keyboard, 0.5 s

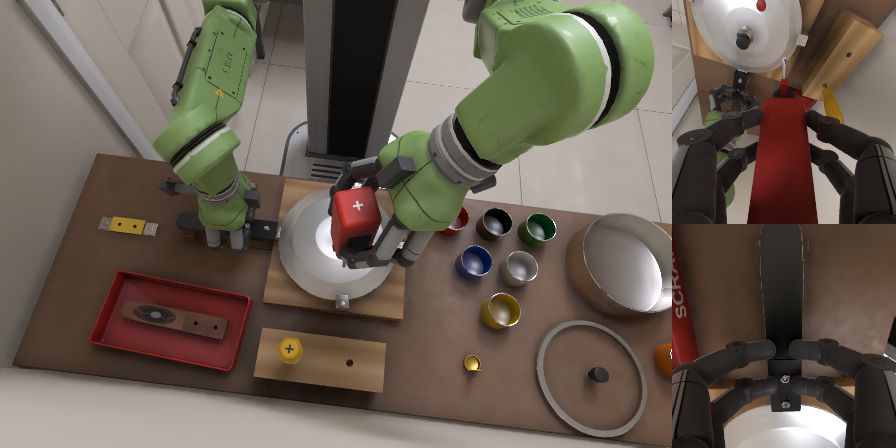R -139 645 256, 0 100 0, 11 0 99, 10, tips 18 -14 130, 18 12 130, -18 13 130, -18 -13 130. L 42 421 164, -48 87 -11, 23 0 -97, 35, tips 18 25 146, 18 -26 146, -18 -26 146, -18 25 146. Base. Camera 695, 4 93 38, 100 -4 0

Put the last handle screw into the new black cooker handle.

R> a1 r11 z7 L> x15 index 0 0 1 middle 0 0 1 ring 0 0 1
